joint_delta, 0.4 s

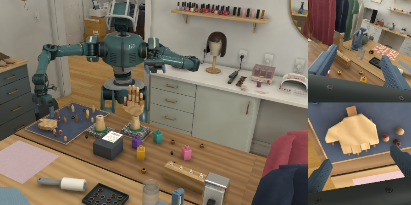R joints 103 48 -121 59 -71 76 -143, 563 -432 120, 1 0 -100, 50 87 0, 108. L joints 80 52 -70 127 8 -79 -105, 558 202 386, 100 7 -4, 7 -100 -1, 80. Torso joints 436. Base. Camera 2094 99 960, -89 6 -45, 5 100 3

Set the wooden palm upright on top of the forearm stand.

R441490505480497451493493 L500500500501500500500500 B500500500
